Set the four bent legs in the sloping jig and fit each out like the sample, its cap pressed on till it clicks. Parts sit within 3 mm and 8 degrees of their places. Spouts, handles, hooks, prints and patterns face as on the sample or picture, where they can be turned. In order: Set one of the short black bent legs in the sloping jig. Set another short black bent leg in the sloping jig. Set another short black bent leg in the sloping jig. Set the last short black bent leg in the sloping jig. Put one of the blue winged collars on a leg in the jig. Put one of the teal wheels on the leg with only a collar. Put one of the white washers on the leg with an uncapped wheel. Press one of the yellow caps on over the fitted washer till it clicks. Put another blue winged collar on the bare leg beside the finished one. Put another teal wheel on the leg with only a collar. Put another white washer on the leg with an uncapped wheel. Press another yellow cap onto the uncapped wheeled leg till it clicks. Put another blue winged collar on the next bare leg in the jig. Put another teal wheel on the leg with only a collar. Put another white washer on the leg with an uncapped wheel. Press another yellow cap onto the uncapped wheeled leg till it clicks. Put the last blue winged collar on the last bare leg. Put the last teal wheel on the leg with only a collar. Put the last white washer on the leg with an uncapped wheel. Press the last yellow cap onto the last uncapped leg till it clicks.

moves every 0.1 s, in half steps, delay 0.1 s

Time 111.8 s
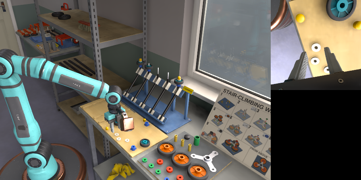C529 R466721526500600500579500561038

R499538498
R497526500
hold
hold
hold
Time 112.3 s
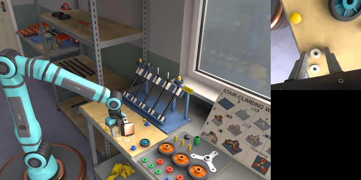C529 R466727526500600500579500561038

R497498500500500500474
hold
hold
hold
hold
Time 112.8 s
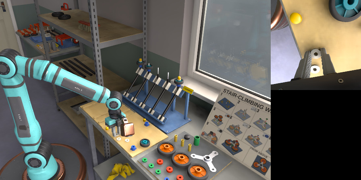C529 R466727526500600500579500561022

hold
R498476501
R501450504
R513422526
R525408551
R537408580
R547414598
